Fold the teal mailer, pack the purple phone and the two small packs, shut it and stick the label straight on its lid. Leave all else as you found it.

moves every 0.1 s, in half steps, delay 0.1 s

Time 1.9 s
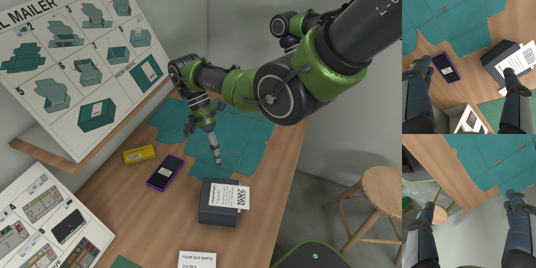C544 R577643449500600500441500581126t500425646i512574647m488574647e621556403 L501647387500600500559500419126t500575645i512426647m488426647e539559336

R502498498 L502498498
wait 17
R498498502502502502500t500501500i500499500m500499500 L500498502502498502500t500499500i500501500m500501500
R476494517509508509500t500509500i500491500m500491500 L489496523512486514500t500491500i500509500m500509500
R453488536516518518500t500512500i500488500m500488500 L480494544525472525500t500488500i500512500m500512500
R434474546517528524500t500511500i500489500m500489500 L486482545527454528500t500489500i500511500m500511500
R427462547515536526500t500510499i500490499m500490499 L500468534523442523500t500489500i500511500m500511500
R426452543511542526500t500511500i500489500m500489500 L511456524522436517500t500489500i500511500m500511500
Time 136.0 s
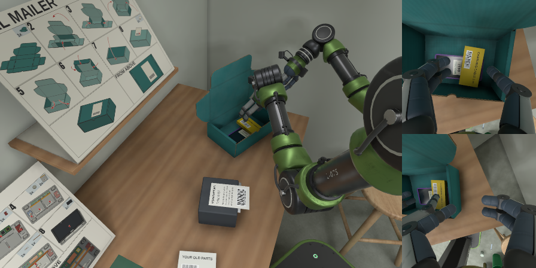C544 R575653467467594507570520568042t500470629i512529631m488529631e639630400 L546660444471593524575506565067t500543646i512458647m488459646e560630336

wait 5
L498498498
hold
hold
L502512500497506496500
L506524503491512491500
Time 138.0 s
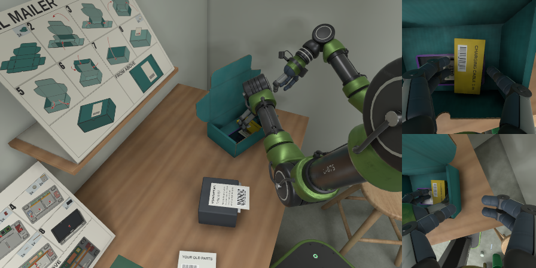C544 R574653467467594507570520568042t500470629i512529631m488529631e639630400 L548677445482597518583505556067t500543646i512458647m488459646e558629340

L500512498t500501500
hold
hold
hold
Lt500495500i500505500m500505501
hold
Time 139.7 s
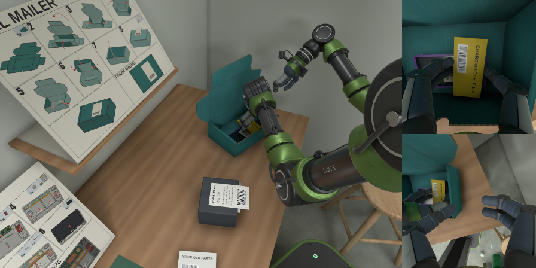C544 R575653467467594507570520568042t500470629i512529631m488529631e639630400 L548678445481597518583506556055t500534645i512466647m488459646e559629340

hold
L498500500502496498500t500491498
L493500505502490498500
L489500509502484498500i500510498m500504500
L486500512502480498500
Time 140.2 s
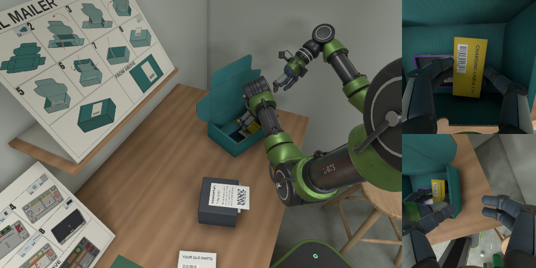C544 R575653468467594507570520568042t500470629i512529631m488529631e639630400 L548678445481597518582505557051t500533645i512465647m488464646e559628340

L486502512502482500500
L491504507
hold
L498504500500498500500
L498504498
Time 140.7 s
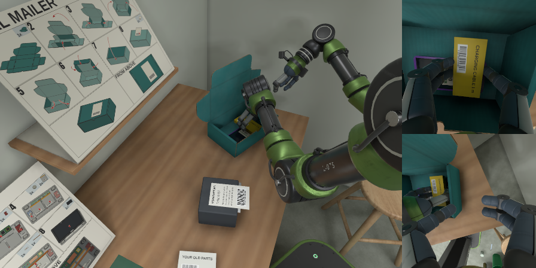C544 R575653467467594507570520568042t500470629i512529631m488529631e639630400 L546678448480596517575505565051t500533645i512466647m488465646e558628342

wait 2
Lt500496499i500505499m500501500
Lt500499500i500500501m500500501
Lt500501500i500498500m500498500
Lt500503500i500497500m500497500
Lt500504500i500496500m500495501
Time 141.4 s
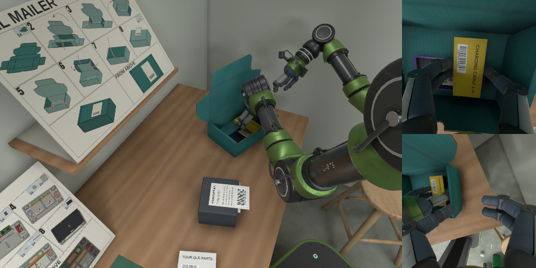C544 R575653467467594507570520568042t500470629i512529631m488529631e639630400 L546678448480597516575505566053t500534645i512464647m488465645e558628342

Lt500508500i500495500m500492501
Lt500509501m500489502
Lt500509500m500488502
Lt500508500m500487502
Lt500507499m500488501
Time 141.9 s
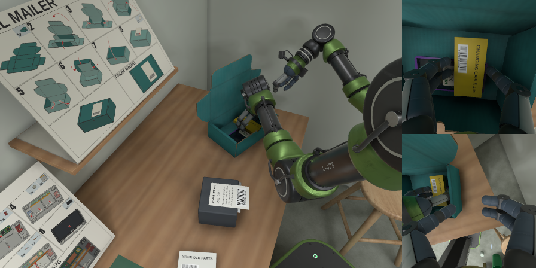C544 R574653467467594507570520568042t500470629i512529631m488529631e639630400 L545678448479596516575505566064t500541646i512459647m488461646e558628342

Lm500489501
L502502498m500490501
L502494498
L502482498
L502458498t500502500m500497501
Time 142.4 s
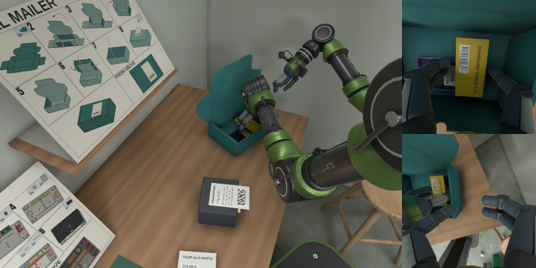C544 R574653467467594507570520568042t500470629i512529631m488529631e639630400 L545678447479597516575505566074t500546645i512459647m488450647e558628342

L500428498t500499500m500506500
L500406498t500497501m500509500
L500398498t500496500m500509499
L500414500
L500448498t500498500
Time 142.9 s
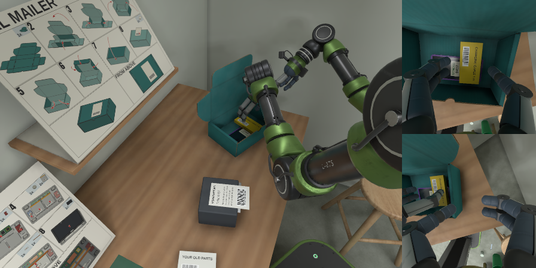C544 R575653467467594507570520568042t500470629i512529631m488529631e639630400 L546663448480596517575505566069t500544645i512459647m488457647e558627343

L500478498
hold
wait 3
R500500498
Re500486500 L500500498e498486498
Re500476498 Le499476496
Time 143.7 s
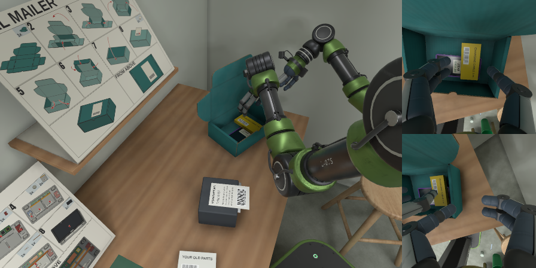C544 R574653468467594507570520568042t500470629i512529631m488529631e639630400 L546658448480597516575505566067t500543646i512459647m488458646e558626345

Re503466494 Le501466494
R501500496500500500500e503460494 Le501462492
Re503456494 Le499458492
Re503456494 Le499456494
R500498498e503458494 Le499458494
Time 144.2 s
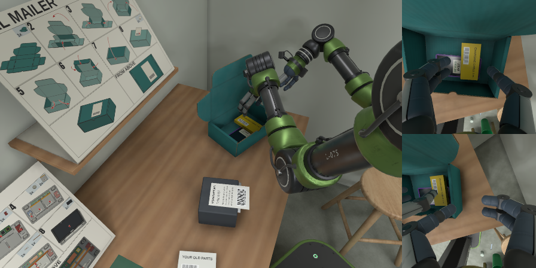C544 R575653467467594507570520568042t500470629i512529631m488529631e640623399 L546658448480597516575505566067t500543646i512459647m488458646e558620343

Re501462496 L498498498e499462496
Re500470498 Le498470498
hold
hold
hold
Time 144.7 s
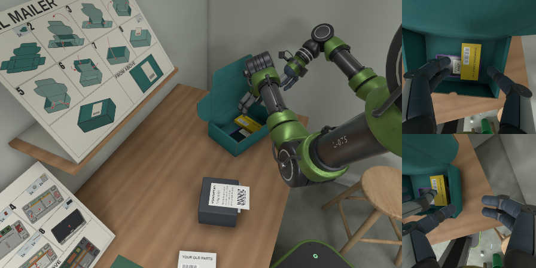C544 R575653467467594507570520568042t500470629i512529631m488529631e640616397 L545658448480597516575505566067t500543646i512459647m488458646e558613342

hold
L490490454t500504500i500495500m500496500
L479484409500502502500
L472480371501514520500t500504500
L472478359501528542500
L474478358498544564500
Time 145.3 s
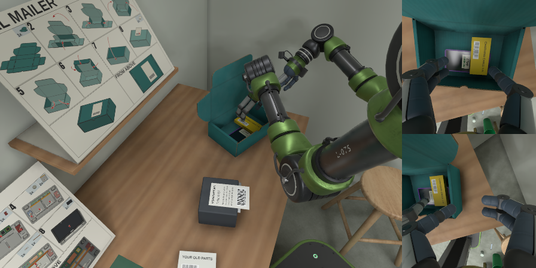C544 R575653468467594507570520568042t500470629i512529631m488529631e640616397 L543657437478596517576506564074t500546646i512455647m488455646e559617332

L474480358492554576500
L472480359484562579500
L472480359476566578500
L470480359469568571500
L468480359462570564500
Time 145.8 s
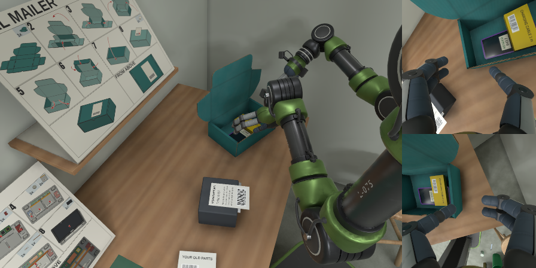C544 R575653467467594507570520568042t500470629i512529631m488529631e640616397 L536652408443577528581549532076t500547646i512454647m488454646e565623304

L466480359455570555500
L463482360450572548500
R500498498 L459488362445570539500
L453496363440570531500
L446506366437568518500
